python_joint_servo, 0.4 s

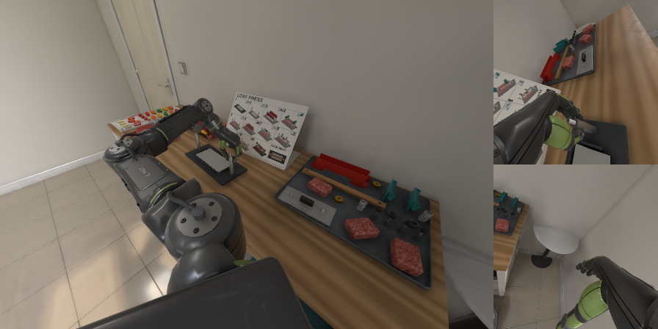R joints 155 72 -91 123 -68 107 -126, 278 -286 365, 0 0 -100, 100 0 0, 96, tips 15 -12 123, 21 106 124, 4 106 125, -13 107 122, -28 104 102. L joints 96 123 -87 82 119 -84 -69, 171 644 97, -1 1 -100, -88 48 2, 9, tips 15 -34 124, 24 -60 125, 6 -56 124, -10 -43 56, -22 -42 51. Torso joints 395. Base. Head 71 37. Camera 47 83 498, 26 75 -60, 94 -33 0
right.servo_j([2.710, 1.260, -1.582, 2.143, -1.184, 1.868, -2.201])
right.gripper.move(0.096)
right.move_thumb(0.015, -0.012, 0.123)
right.move_index(0.021, 0.106, 0.124)
right.move_middle(0.004, 0.106, 0.125)
right.move_ring(-0.013, 0.107, 0.122)
right.move_little(-0.028, 0.104, 0.102)
left.servo_j([1.681, 2.142, -1.521, 1.423, 2.078, -1.475, -1.213])
left.gripper.move(0.009)
left.move_thumb(0.015, -0.034, 0.124)
left.move_index(0.024, -0.060, 0.125)
left.move_middle(0.006, -0.056, 0.124)
left.move_ring(-0.010, -0.043, 0.056)
left.move_little(-0.022, -0.042, 0.051)
torso.move(0.395)
base.move(0.000, 0.000, 0.000)
head.move(1.237, 0.649)

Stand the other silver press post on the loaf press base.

left.servo_j([1.654, 2.231, -1.523, 1.560, 2.017, -1.290, -0.944])
left.gripper.move(0.024)
left.move_thumb(0.016, -0.026, 0.124)
left.move_index(0.024, -0.068, 0.125)
left.move_middle(0.006, -0.068, 0.125)
left.move_ring(-0.010, -0.041, 0.060)
left.move_little(-0.021, -0.040, 0.053)
